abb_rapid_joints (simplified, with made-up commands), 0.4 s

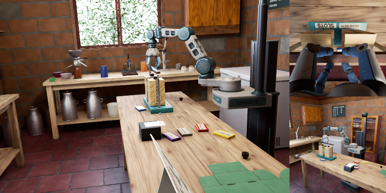R joints 31 6 26 70 -1 84 -87, 547 -350 314, 0 0 -100, 64 77 0, 39, tips 0 -29 155, 29 0 156, 0 29 156, -29 0 156. Torso joints 595. Base. Camera 713 1716 567, -4 -97 -22, -100 5 -5
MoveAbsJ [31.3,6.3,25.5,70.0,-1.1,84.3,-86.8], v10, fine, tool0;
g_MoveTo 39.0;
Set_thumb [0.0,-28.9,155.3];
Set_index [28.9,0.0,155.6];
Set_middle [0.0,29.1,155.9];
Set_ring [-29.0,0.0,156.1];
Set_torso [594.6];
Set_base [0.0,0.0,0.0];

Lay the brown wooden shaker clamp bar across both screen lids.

MoveAbsJ [31.2,6.4,25.6,72.7,-0.8,81.6,-87.1], v40, fine, tool0;
g_MoveTo 24.6;
Set_thumb [0.0,-4.7,143.2];
Set_index [-7.8,0.0,133.7];
Set_middle [-1.0,-8.8,132.0];
Set_ring [9.7,0.0,132.1];
